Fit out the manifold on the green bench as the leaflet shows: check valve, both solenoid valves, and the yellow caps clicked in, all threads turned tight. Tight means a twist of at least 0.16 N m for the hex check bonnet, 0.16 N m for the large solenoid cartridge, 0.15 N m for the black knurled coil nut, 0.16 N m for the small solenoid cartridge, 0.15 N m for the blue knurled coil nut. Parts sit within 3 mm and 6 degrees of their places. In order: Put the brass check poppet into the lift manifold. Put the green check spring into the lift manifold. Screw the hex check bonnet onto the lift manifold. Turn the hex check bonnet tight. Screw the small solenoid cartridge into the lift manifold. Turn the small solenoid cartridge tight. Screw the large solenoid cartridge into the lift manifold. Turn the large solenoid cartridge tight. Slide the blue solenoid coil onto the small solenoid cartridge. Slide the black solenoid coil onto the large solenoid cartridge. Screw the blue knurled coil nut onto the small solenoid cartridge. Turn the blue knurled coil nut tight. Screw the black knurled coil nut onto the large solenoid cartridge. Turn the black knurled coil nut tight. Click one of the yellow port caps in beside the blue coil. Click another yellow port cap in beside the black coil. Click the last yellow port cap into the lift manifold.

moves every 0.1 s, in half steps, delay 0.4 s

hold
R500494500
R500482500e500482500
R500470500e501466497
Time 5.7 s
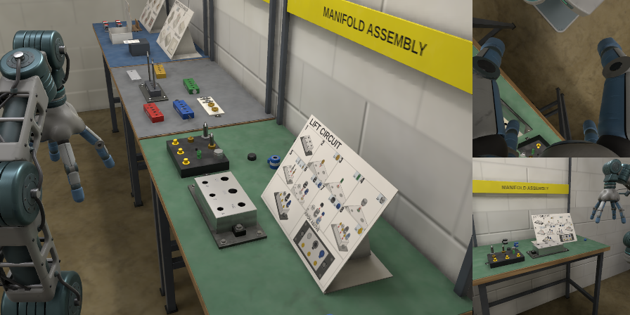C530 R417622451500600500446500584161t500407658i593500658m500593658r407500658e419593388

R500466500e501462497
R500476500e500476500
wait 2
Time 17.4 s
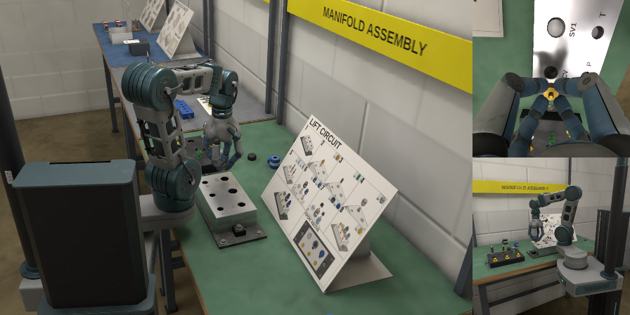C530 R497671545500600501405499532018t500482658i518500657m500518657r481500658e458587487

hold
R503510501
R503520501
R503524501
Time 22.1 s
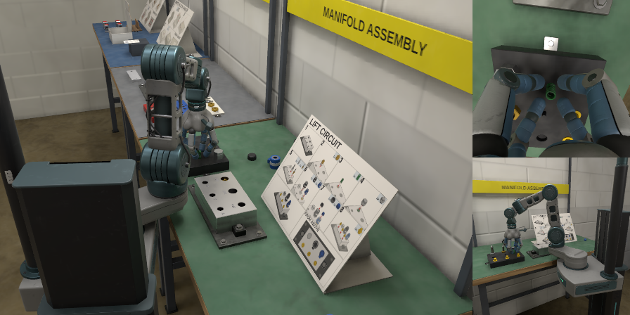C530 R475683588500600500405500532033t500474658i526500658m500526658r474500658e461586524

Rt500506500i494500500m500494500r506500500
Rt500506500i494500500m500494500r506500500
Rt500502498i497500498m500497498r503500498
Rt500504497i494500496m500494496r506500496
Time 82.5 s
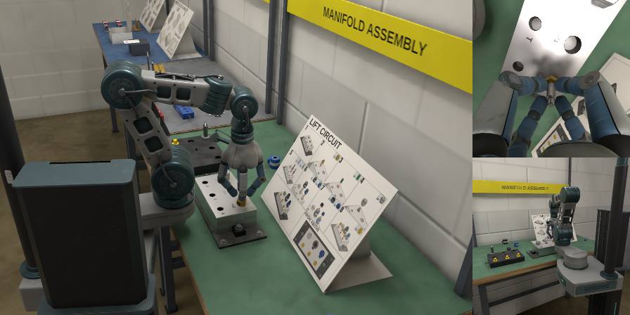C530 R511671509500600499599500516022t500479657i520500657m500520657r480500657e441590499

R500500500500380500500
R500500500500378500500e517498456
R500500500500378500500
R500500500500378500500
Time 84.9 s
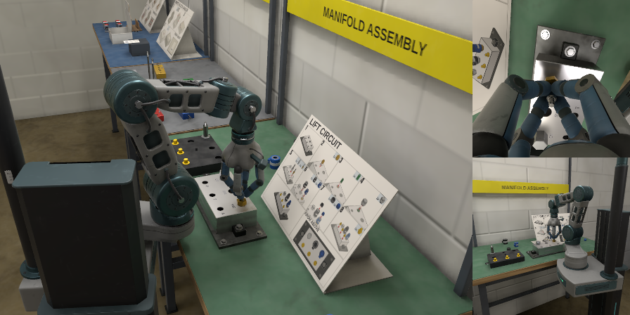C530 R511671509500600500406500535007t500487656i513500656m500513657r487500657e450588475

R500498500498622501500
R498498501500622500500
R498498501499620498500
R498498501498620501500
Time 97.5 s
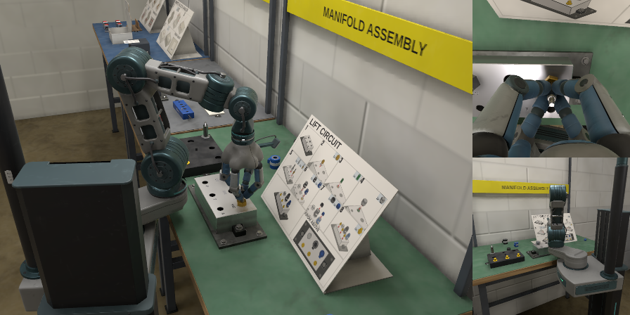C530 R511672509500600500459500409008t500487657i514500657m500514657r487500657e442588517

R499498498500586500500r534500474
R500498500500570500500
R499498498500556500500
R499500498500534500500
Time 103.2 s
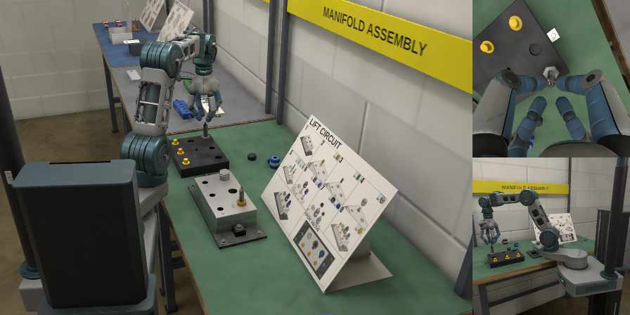C530 R479667625500600500585500552028t500477657i523500657m500523658r477500658e454594557

R500518500t500505500i495500500m500494500r506500500
Rt500505500i495500500m500495500r506500500
R500500500t500501500m500494500r506500500
Rt500501499i498500499m500498499r503500498
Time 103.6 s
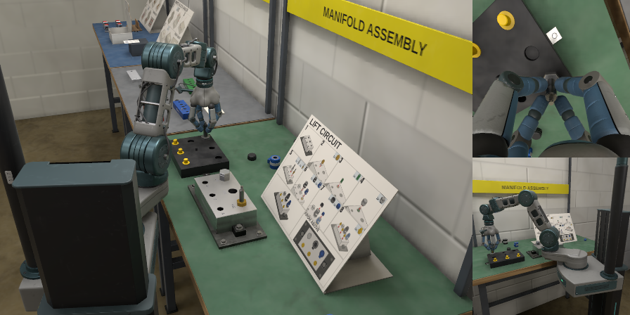C530 R479678625500600500585500552021t500480657i519500657m500520658r481500658e455595559

Rt500510494i484500491m500484491r517500490
Rt500520489i471500482m500472481r529500480
Rt500525484i464500473m500464473r537500472
R500488500t500524485m500465474
R500470500i465500474
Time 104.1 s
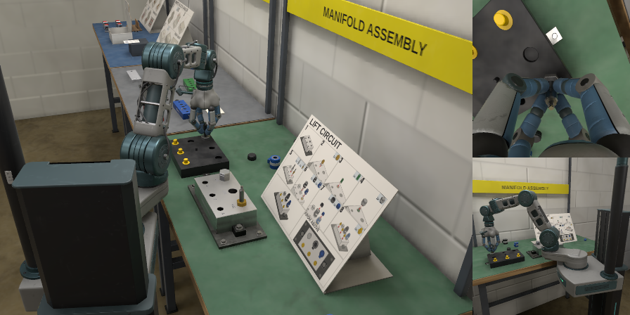C530 R479679624500600500585500552014t500482658i517500658m500516659r485500659e455595559

R500452500500498500500t500523486
R499442498500496500500
R505444484500486500500
R511452458500470500500
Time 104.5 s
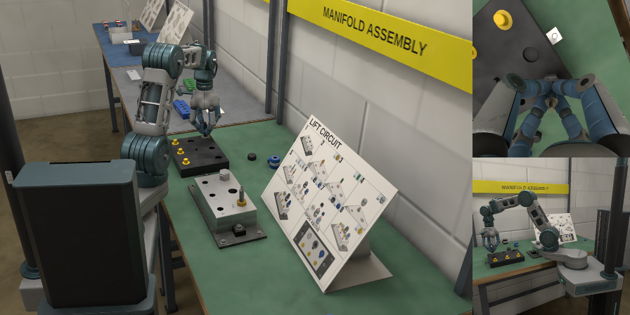C530 R479679625500600500585500552010t500485656i515500657m500514657r486500657e455595559

R520462428500448500500e513474432
R526470401498426501500
R530478388498410501500
R530482383498400501500
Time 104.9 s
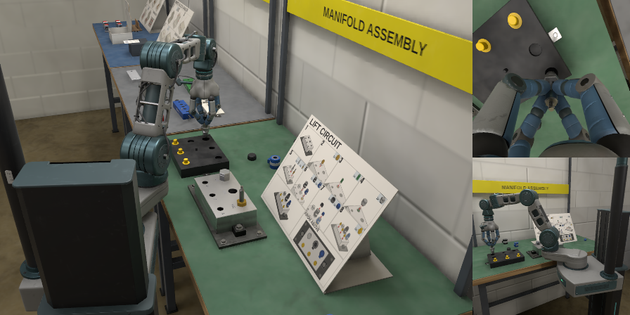C530 R479668623500600500583500556010t500485656i515500657m500514657r486500657e454593556

R530484383498394501500
R531484385498392501500
R528484389498390501500
R526484390498388501500
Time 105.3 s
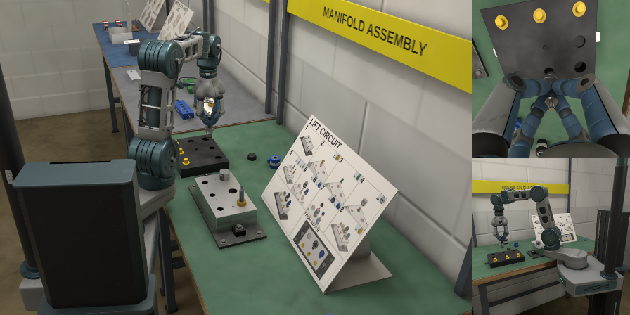C530 R484662605500600501547499588010t500485656i515500657m500514657r486500657e456588539

R526484390498388501500
R529484391500388500500
R529484391499388498500
R529482386497390499500
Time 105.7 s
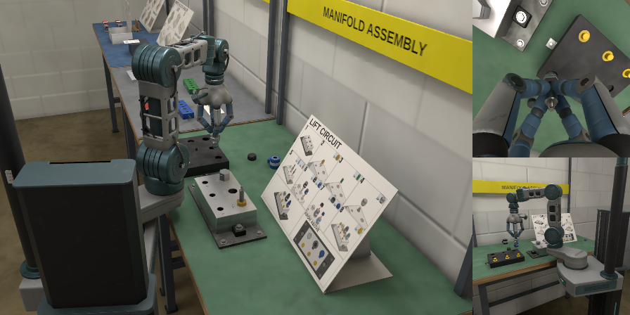C530 R490659581500600501471499596010t500485656i515500657m500514657r486500657e457586517

R528484384498394501500
R529488386498402501500
R528500396500416500500
R522518415500432500500
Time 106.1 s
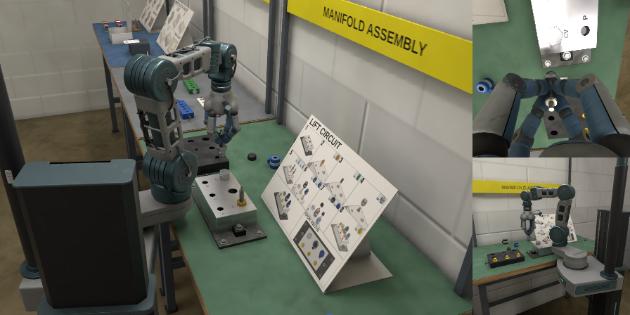C530 R496656558500600501411500545010t500485656i515500657m500514657r486500657e457587497

R516530441499448498500
R508538468497464499500
R502530487498478501500
R500514496500490500500
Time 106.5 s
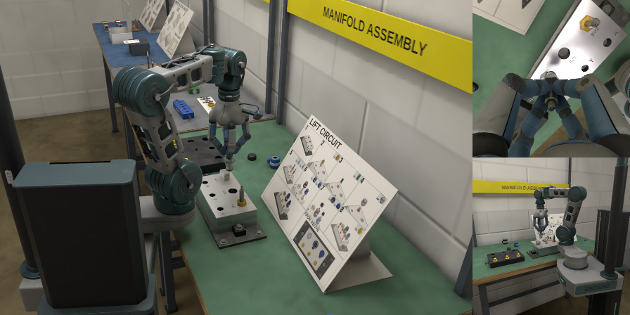C530 R502654535500600501403500476010t500485656i515500657m500514657r486500657e454588481

hold
hold
hold
R501510502
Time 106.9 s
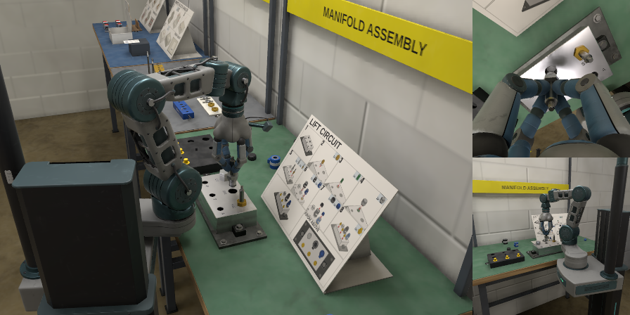C530 R504661526499600500414499450010t500485656i515500657m500514657r486500657e453588476

R503518501
R503522501
R500520500
R500520500
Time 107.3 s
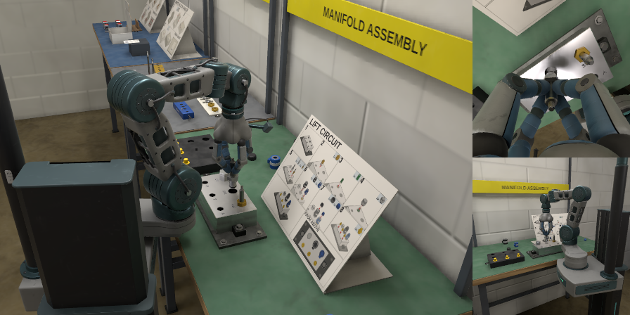C530 R504661526500600500414500449010t500485656i515500657m500514657r486500657e453589476

R500522500t500522487i465499474m500465474r536499473
R500522500
R498518501
R498510501
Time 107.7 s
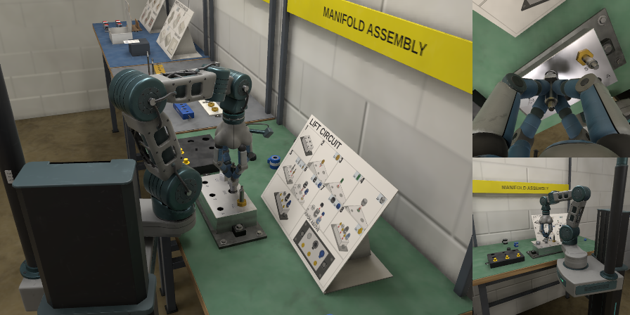C530 R504666526500600500414500449010t500485656i515500657m500514657r486500657e453588477

hold
hold
R503502501500550500500e501500502
R503502501500598500500
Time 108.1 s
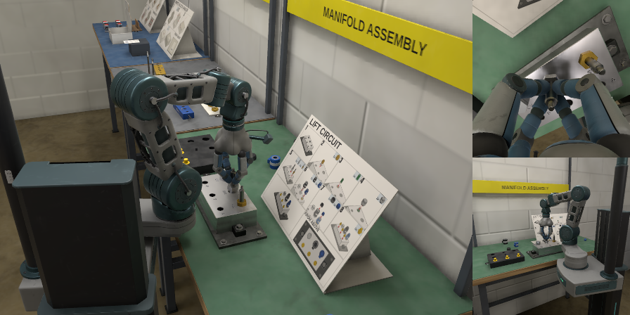C530 R504670526500600500414500449010t500485656i515500657m500514657r486500657e454588477

R501502502500620500500
R501502502500622500500
R501502502498622501500
R501500502498622501500i465499474r536499473
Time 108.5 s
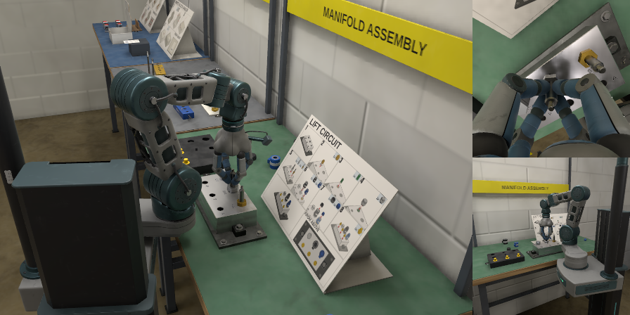C530 R504671526500600500409500460010t500485656i515500657m500514657r486500657e454588477

R501500502497624499500i465499474r536499473
R501500502499624498500i465499473r536499472
R501500502500622500500i465499473r536499472
R500500500500622500500i465499473r536499472
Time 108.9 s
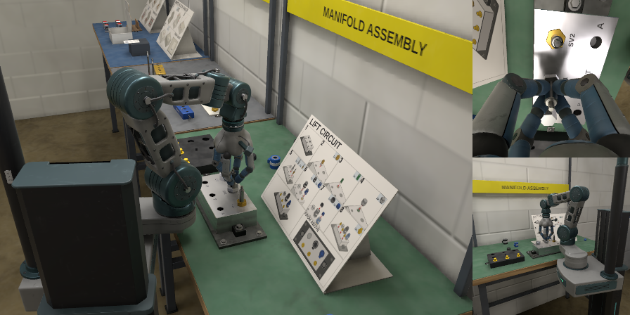C530 R504671526500600500410499543010t500485656i515500657m500514657r486500657e451589481

R501500502500622500500i465499474r536499473
R501500502500622500500i465499474r536499473
R501500502500620500500i465499474r536499473
R501500502498620501500i465499473r536499472
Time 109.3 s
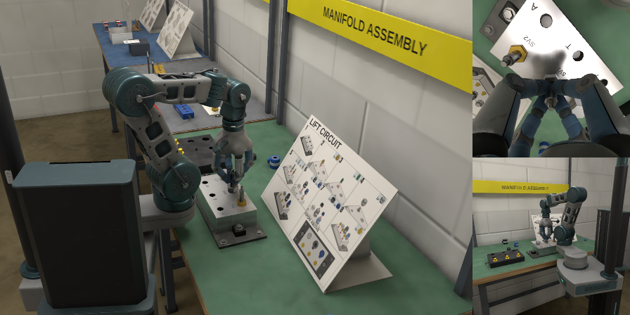C530 R505671526500600500476500597010t500485656i515500657m500514657r486500657e446590487

R501500502500622500500i465498473r536498472
R501500502500622500500i465498473r536498472
R501500502500620500500i465498474r536498473e488500536
R501500502500620500500i465498474r536498473
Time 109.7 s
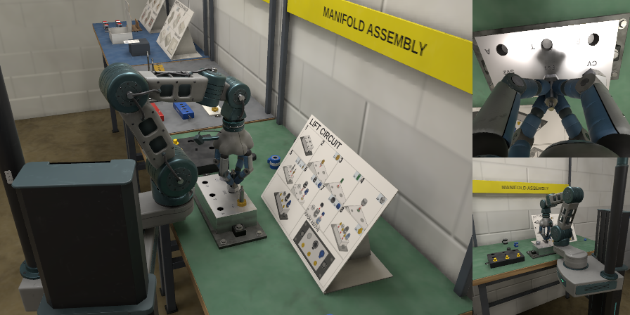C530 R505671526500600500560500580010t500485656i515500657m500514657r486500657e441590495

R501500502500622500500i465498473r536498472
R501500502500622500500i465498473r536498472
R501500502500620500500i465498473m500465473r536498472
R501500502499620498500i465498473r536498472
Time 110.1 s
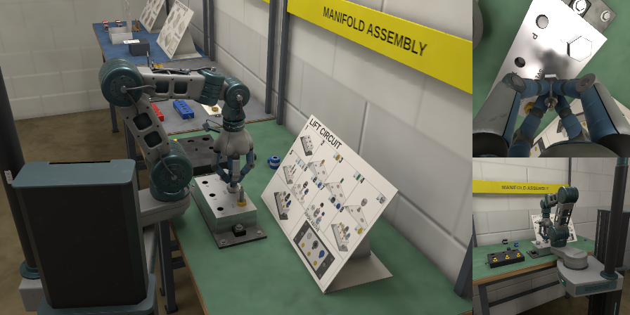C530 R505671526500600500600500505010t500485656i515500657m500514657r486500657e438590503

R501500502499622498500i465498473r536498472
R501500502500622500500i465498474r536498473e497494527
R501500502500620500500i465498474r536498473
R501500502500620500500t500521487i465498473r536498472
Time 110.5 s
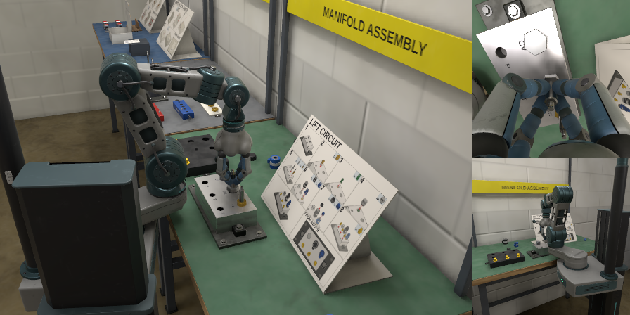C530 R504671526499600500567500426010t500485656i515500657m500514657r486500657e436590512

R501500502499622498500i465498473r536498472
R501500502499622498500t500516491i472498481m500473481r529498480
R501500502499620498500t500506498i490499495m500490495r510499495
R501500502500612500500t500499500i501500500m500501500r499500500
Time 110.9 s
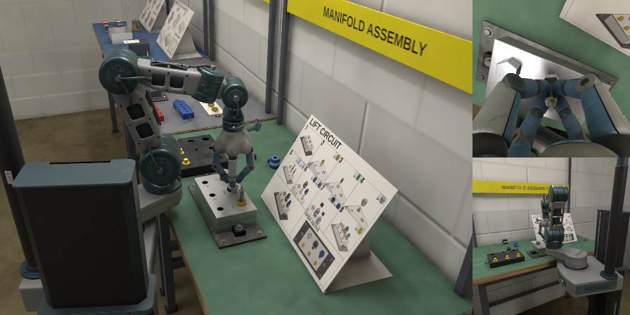C530 R504671526499600500486500401010t500485656i515500657m500514657r486500657e435589518

R501500502500572500500t500497500i503500500m500503500r497500500
R501502502500528500500t500496500i504500500m500504500r496500500
hold
R500500500t500499500
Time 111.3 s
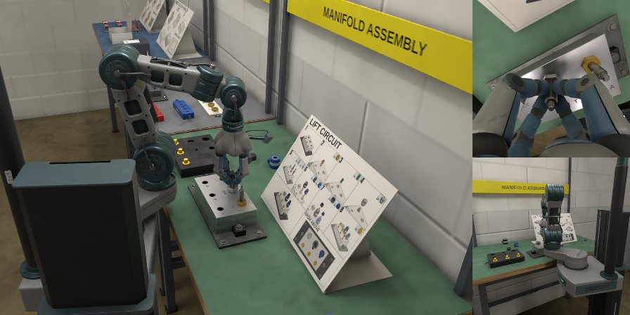C530 R504671526500600500415500447011t500484656i516500657m500514657r486500657e434587523

Rt500499500m500503500r496500500
R500500500500474500500t500499500i501500500m500503500
R500500500500426500500i501500500e500504484
R500500500500392500500t500499501i501500500
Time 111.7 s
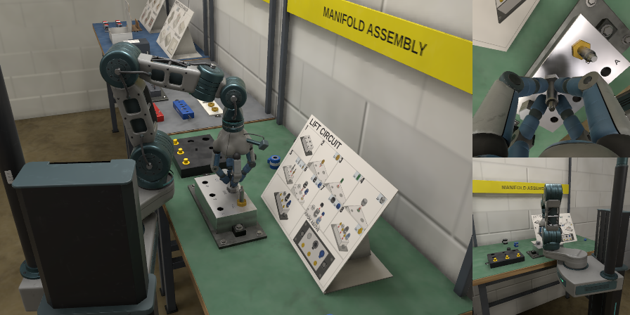C530 R504671526500600500403500477019t500480657i520500657m500518657r482500658e435587525

R501500497500380500500t500499501i501500500m500501500
R500500500500378500500
R500500500500378500500
R500500500500378500500e503506469
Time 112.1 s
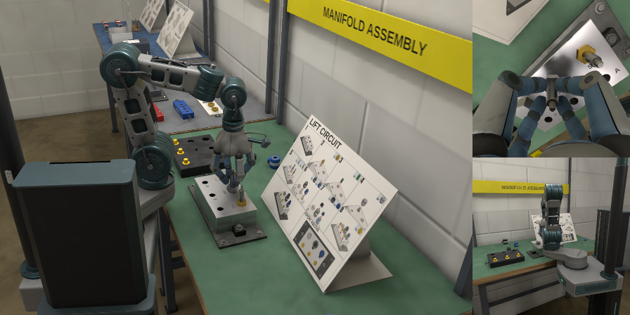C530 R504671526500600500411500455023t500479657i521500657m500521657r479500658e435587523

R500500500500378500500
R500500500501378502500
R500500500501378502500
R500500500501378502500
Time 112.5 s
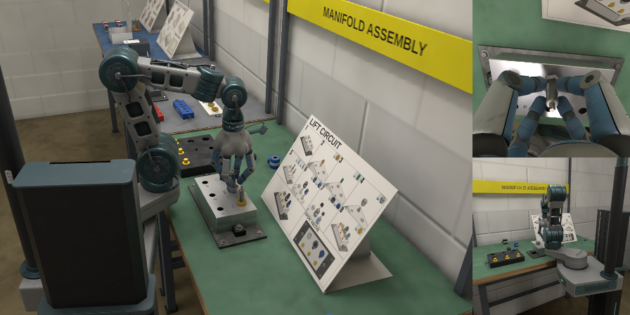C530 R504671526500600500478500403025t500478658i522500657m500522657r478500658e435588519

R500498500500378500500e509506458
R500498500500378500500
R502500499500378500500
R500500500501378502500
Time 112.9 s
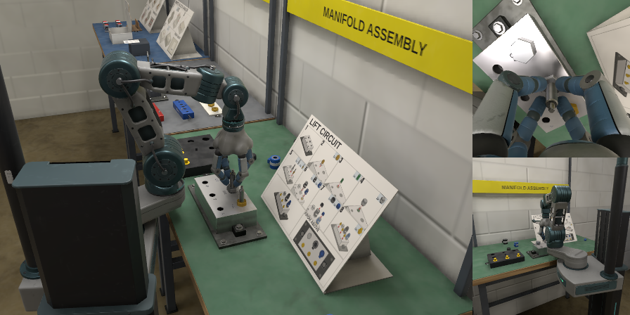C530 R504671526500600500562500421025t500478658i522500657m500522657r478500658e436589512

R500500500501378502500
R500500500501378502500
R500500500500378500500
R500500500500378500500
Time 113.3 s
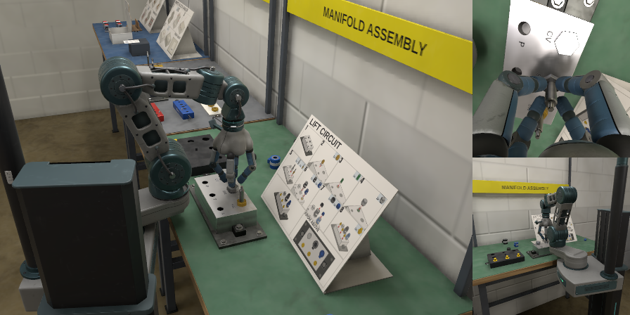C530 R505671526500600499600500498025t500478658i522500657m500522657r478500658e438590504

R500500500500380500500
R500500500500380500500e524496457
R500500500500378500500
R500500500501378502500
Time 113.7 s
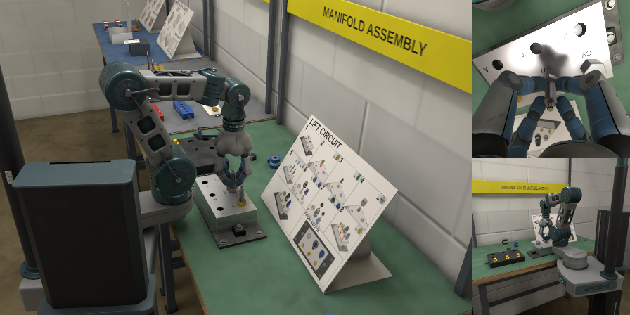C530 R504671526500600500564500577025t500478658i522500657m500522657r478500658e441591496

R500500500501378502500
R500500500502378499500
R499500498502378499500
R500500500500378500500
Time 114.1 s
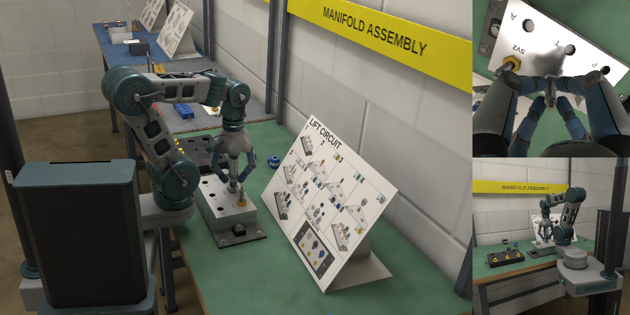C530 R504671526500600499482501598025t500478658i522500657m500522657r478500658e446590487

R501500502500378500500
R500498500500380500500t500506500i496500500m500495500r505500500
R499498498500380500500
R500500500500404500500t500506500i496500500m500495500r506500500
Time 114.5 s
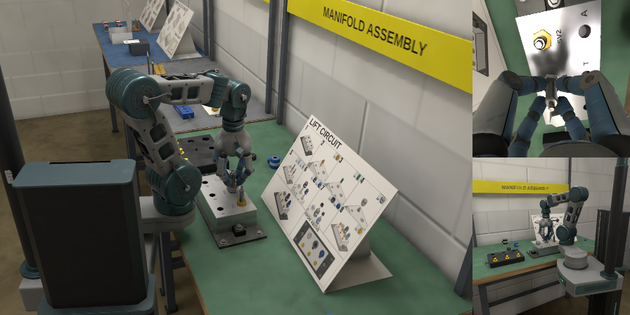C530 R504671526500600500412500548025t500478658i522500657m500522657r478500658e450589481

R500500500500452500500t500506500i495500500m500495500r506500500
R500500500t500501499m500499500r506500500
Rt500502499i499500500m500498499r502500499
R500502500500500500500t500511493i486500492m500485491r515500491
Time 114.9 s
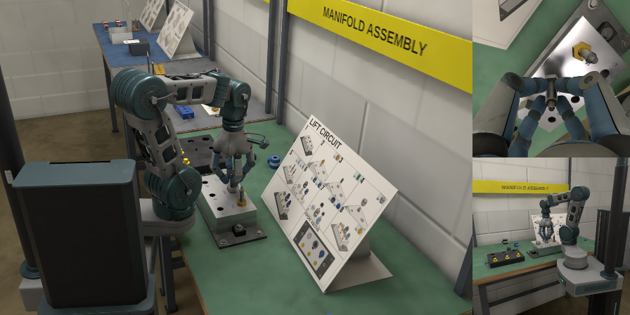C530 R504671526500600500407500463018t500482658i519500657m500519658r481500658e454588478

Rt500521488i473500482m500471482r528500481
Rt500526483i464500473m500463473r537500472
R500498500500508500500t500525484i466500475m500464474r536500473
R499498498500550500500
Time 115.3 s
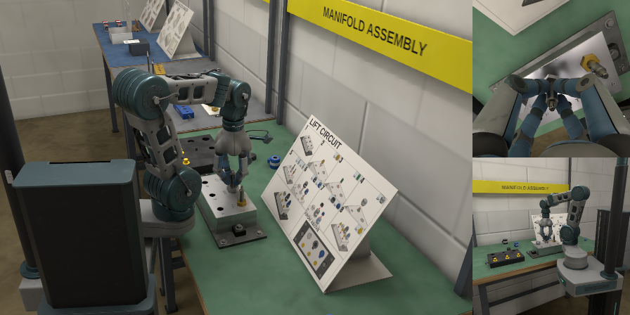C530 R504671526500600499417500444015t500484658i517500658m500518658r484500659e455588477

R499498498502594499500t500524485r535500474
R500498500500618500500
R500498500500622500500
R500498500500622500500
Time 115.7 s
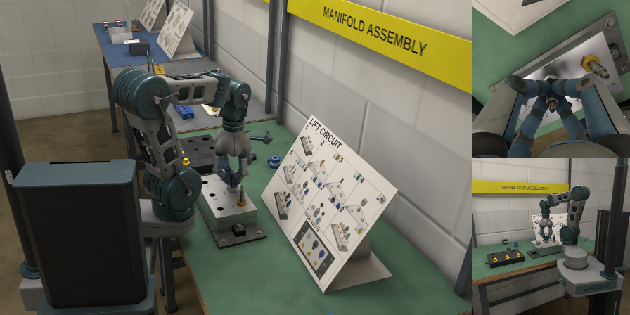C530 R505671526500600499417500445010t500487657i515500657m500516657r486500657e455588477

R498498501500622500500
R498498501498622501500
R498498501498622501500
R498498501500622500500
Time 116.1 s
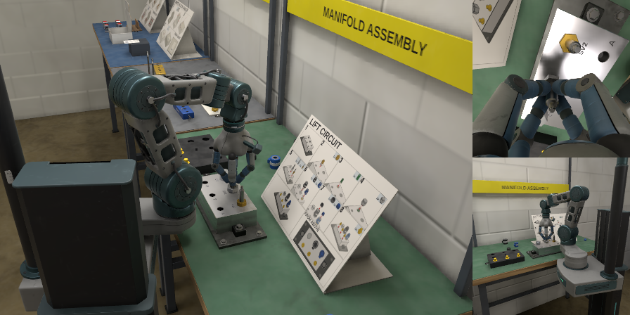C530 R505671526500600500402500518010t500487657i515500657m500516657r486500657e452589480

R498498501500622500500
R499498503500622500500e482504530
R499498503498622501500
R499498503500622500500
